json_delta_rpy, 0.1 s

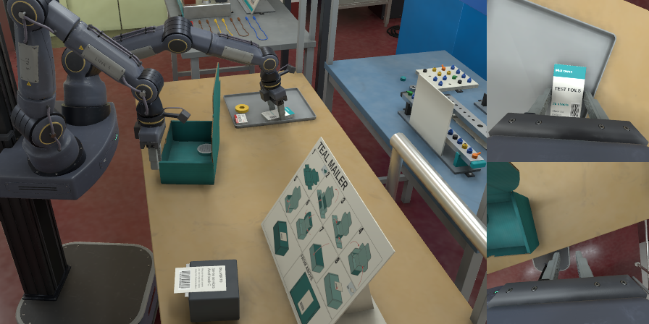R 381 -248 162, 0 0 -100, 0 -100 0, 30. L 708 288 18, 19 10 -98, 49 -87 0, 64. Base. Camera 684 -1432 977, -5 82 -56, 100 6 0

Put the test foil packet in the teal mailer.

{"left": {"position": {"x": -0.5, "y": -0.5, "z": 0.4}, "grip": 0.47}}
